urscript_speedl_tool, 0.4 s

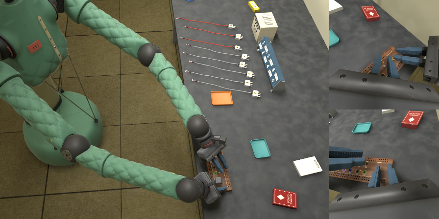R 236 1243 474, 70 64 33, 43 0 -90, 20. L 245 1217 540, 52 65 -55, -73 0 -68, 17. Camera 2075, 0 83 56, 100 -1 0

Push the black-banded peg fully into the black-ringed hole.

speedl(in_tool([0.000, 0.000, 0.000, 0.00, 0.00, 0.00]), a=5) # right
rq_move(209) # right
speedl(in_tool([-0.016, 0.000, 0.015, 0.00, 0.00, 0.00]), a=5) # left
rq_move(216) # left
